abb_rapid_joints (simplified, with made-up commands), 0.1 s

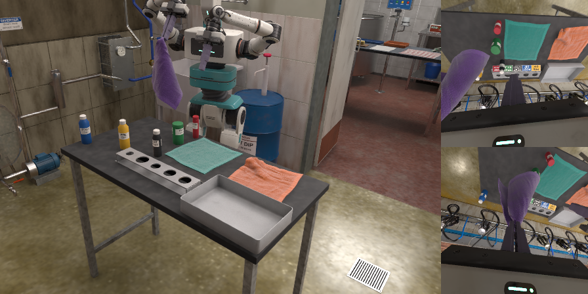R joints 133 10 -90 70 -88 96 -115, 556 -40 495, 61 -7 -79, 11 99 0, 4. L joints 121 35 -92 87 93 -86 46, 583 163 381, 50 -6 -87, 12 99 0, 0. Torso joints 392. Base. Camera 2063 813 791, -84 -31 -45, -36 93 3
T_ROB_R: MoveAbsJ [132.5,9.8,-89.5,70.1,-88.0,96.1,-114.7], v10, fine, tool0;
T_ROB_R: g_MoveTo 3.6;
T_ROB_L: MoveAbsJ [121.3,35.1,-92.5,87.3,93.4,-85.7,45.9], v10, fine, tool0;
T_ROB_L: g_MoveTo 0.0;
Set_torso [391.7];
Set_base [0.0,0.0,0.0];

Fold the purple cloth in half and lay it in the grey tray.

T_ROB_R: MoveAbsJ [132.6,9.3,-89.7,69.6,-88.0,96.3,-114.3], v300, fine, tool0;
T_ROB_R: g_MoveTo 0.0;
T_ROB_L: MoveAbsJ [121.3,35.3,-92.5,87.5,93.3,-85.6,45.9], v300, fine, tool0;
Set_base [0.0,0.0,-5.1];
